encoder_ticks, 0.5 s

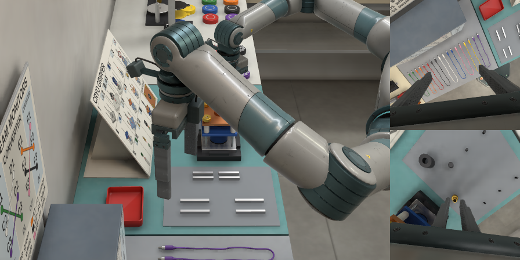R joints 93 42 -98 106 -89 84 95, 588 -212 843, 0 0 -100, -52 -86 0, 26. L joints 162 65 -134 87 -65 116 -163, 452 560 1212, 0 0 -100, 0 -100 0, 128. Torso joints 610. Base. Camera 105 1450 1979, 27 -77 -58, -94 -34 1
3109,2524,934,3258,1032,3000,3133,26,3896,2782,525,3035,1312,3363,191,128,610,0,0,2048

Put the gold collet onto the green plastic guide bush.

3088,2523,927,3255,1011,2984,3134,26,3895,2782,525,3035,1312,3363,190,128,609,0,0,2048
